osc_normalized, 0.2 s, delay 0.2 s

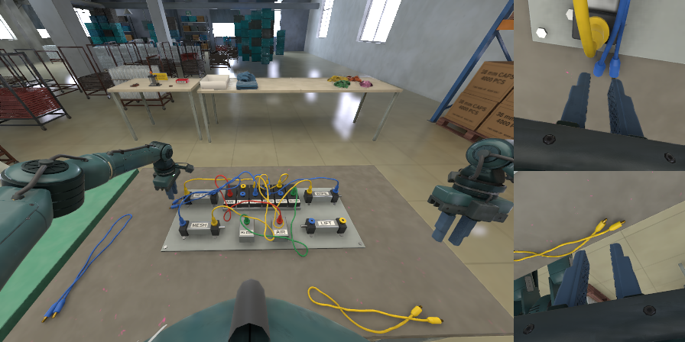R 322 -469 199, -33 11 -94, -30 -95 0, 24. L 614 330 66, 0 10 -99, -100 9 1, 21. Base. Head -2 39. Camera 115 -2 586, 78 -2 -63, -3 -100 0

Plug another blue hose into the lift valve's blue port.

[0.000, 0.000, 0.000, 0.000, 0.000, 0.000, 0.56, -0.004, -0.004, -0.075, 0.000, 0.000, 0.000, 0.62, 0.000, 0.000, 0.000, 0.000, 0.000]
